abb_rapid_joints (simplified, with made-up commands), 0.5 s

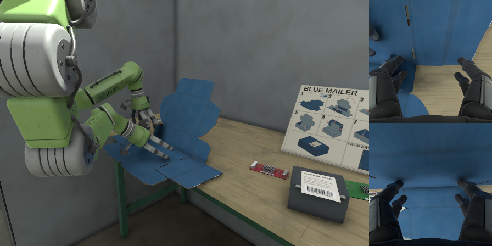R joints -53 -47 55 86 -24 -81 0, 422 -25 829, 79 -8 -61, 11 99 0, 110, tips 18 -63 147, 18 63 146, -18 62 147, -18 -62 147. L joints -5 -25 62 78 47 -131 -40, 476 162 861, 19 -2 -98, 5 100 -1, 110, tips 19 63 147, 18 -63 147, -18 -61 147, -18 63 146. Torso joints 689. Base. Camera -53 -681 1165, 65 70 -28, 74 -68 1
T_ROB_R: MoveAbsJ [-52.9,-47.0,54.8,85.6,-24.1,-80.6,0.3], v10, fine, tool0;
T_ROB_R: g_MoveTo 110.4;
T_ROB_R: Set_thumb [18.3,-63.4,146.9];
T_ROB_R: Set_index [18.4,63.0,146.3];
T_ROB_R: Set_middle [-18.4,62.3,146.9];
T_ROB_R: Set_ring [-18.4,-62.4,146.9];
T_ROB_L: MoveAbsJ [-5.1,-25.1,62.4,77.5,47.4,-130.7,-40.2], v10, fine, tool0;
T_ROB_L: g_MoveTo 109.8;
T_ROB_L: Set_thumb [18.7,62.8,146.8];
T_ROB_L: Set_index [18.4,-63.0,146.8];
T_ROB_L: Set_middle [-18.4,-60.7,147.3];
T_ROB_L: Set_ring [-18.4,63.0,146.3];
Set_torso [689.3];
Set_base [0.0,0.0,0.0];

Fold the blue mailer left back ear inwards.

T_ROB_R: MoveAbsJ [-52.8,-45.9,53.9,83.7,-24.6,-80.6,0.6], v20, fine, tool0;
T_ROB_R: g_MoveTo 95.8;
T_ROB_R: Set_thumb [20.4,-54.4,148.4];
T_ROB_R: Set_index [18.4,52.7,149.4];
T_ROB_R: Set_middle [-18.4,62.6,146.8];
T_ROB_R: Set_ring [-18.4,-62.7,146.8];
T_ROB_L: MoveAbsJ [-9.8,-22.5,59.8,74.8,43.5,-126.9,-38.5], v80, fine, tool0;
T_ROB_L: g_MoveTo 110.1;
T_ROB_L: Set_index [18.4,-62.8,146.6];
T_ROB_L: Set_middle [-18.4,-64.8,145.9];
Set_torso [688.4];
Set_base [-0.1,0.0,0.0];
